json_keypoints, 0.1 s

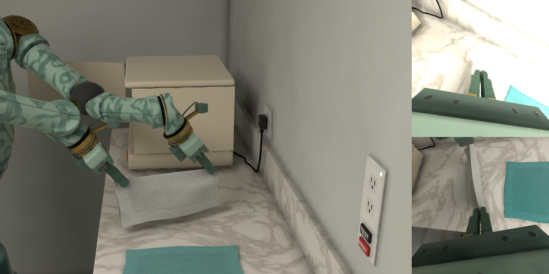R 563 74 1010, 38 48 -79, 79 -62 1, 5. L 703 250 1008, 36 49 -79, 79 -61 -1, 5. Camera 1313 -839 1549, -47 82 -34, 87 50 1
{"right": {"points": [517.2, 17.1, 1104.9, 553.3, 81.8, 1009.8, 572.6, 66.6, 1009.9]}, "left": {"points": [659.7, 191.2, 1103.3, 713.1, 242.4, 1008.1, 693.4, 257.5, 1008.4]}}

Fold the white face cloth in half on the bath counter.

{"right": {"points": [517.0, 17.0, 1104.7, 554.9, 80.1, 1009.4, 570.6, 67.7, 1009.5]}, "left": {"points": [659.8, 191.9, 1103.6, 713.9, 243.1, 1008.6, 693.2, 259.0, 1009.0]}}
